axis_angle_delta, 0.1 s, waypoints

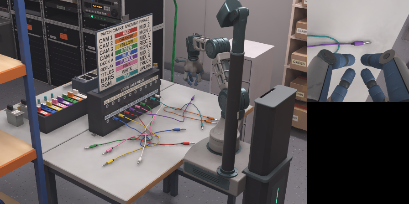R 534 -426 983, 10 -24 -97, -39 -90 18, 23, tips 0 -20 158, 21 0 158, 0 21 158, -20 0 158. Base. Camera -863 1605 2016, 58 -69 -43, -77 -64 0

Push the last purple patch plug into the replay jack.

position: 0.4 -0.5 -1.3; rotation: -0.94 -0.34 -0.07 4.1; gripper: 2.3; index: 0.0 0.0 0.0; middle: 0.0 0.1 -0.1; ring: -0.1 0.0 0.0
base: 0.0 0.0 0.0
